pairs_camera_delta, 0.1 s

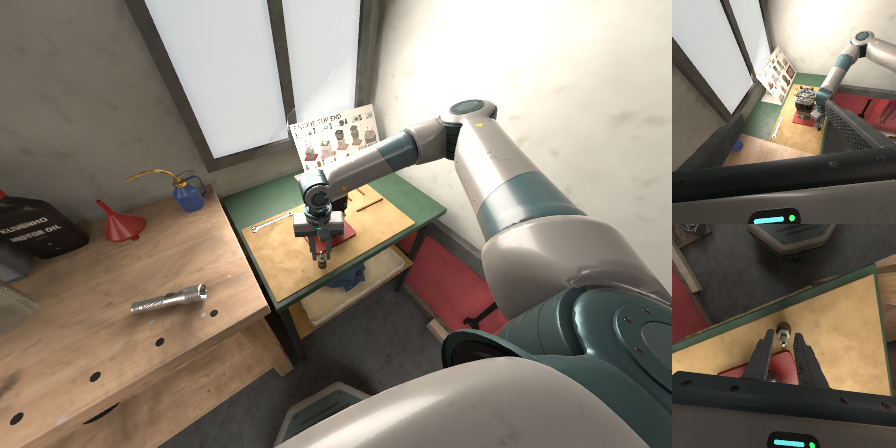R -46 97 696, 0 68 73, -100 5 -5, 31. L -363 -172 152, 45 -17 88, 85 40 -36, 128. Base. Head -24 47. Camera 644, 0 -68 -73

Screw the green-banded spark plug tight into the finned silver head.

R: position x=+0 y=+5 z=+6 | L: position x=+0 y=+0 z=+0 rotation rx=+0.0 ry=-0.1 rz=+0.0 | base forward=+0 left=+0 turn_left=+0.0
